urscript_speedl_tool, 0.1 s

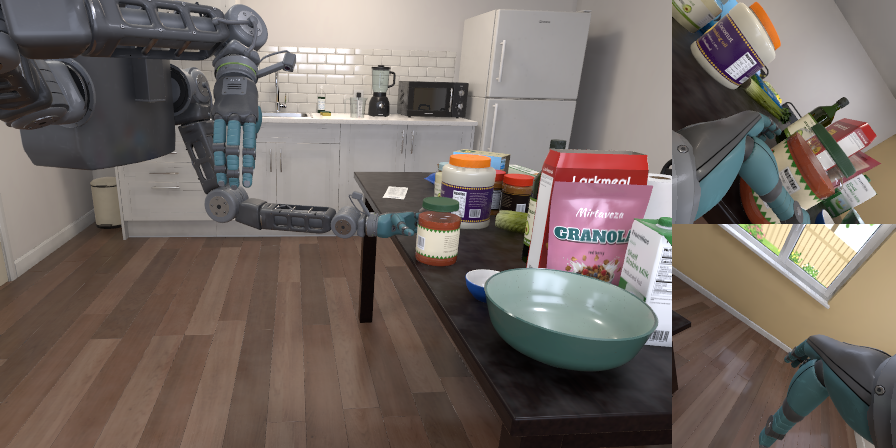R -130 134 681, 1 100 -1, 9 -1 -100, 96, tips 15 -12 123, 21 106 124, 4 106 125, -13 107 122. L 239 349 1095, 61 0 -79, -79 0 -61, 96, tips 15 16 120, 21 -113 119, 4 -115 119, -12 -117 116. Base. Camera 423, 1 30 95, 100 -2 0

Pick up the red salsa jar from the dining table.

speedl(in_tool([0.000, 0.000, 0.000, 0.00, 0.00, 0.00]), a=5) # right
rq_move(0) # right
set_thumb([0.000, 0.000, 0.000]) # right
set_index([0.000, 0.000, 0.000]) # right
set_middle([0.000, 0.000, 0.000]) # right
set_ring([0.000, 0.000, 0.000]) # right
speedl(in_tool([-0.003, -0.006, 0.075, 0.00, 0.00, 0.00]), a=5) # left
rq_move(0) # left
set_thumb([0.000, 0.000, 0.000]) # left
set_index([0.000, 0.009, 0.003]) # left
set_middle([0.000, -0.010, 0.003]) # left
set_ring([0.000, 0.000, 0.000]) # left
set_base([0.000, 0.000, 0.00])
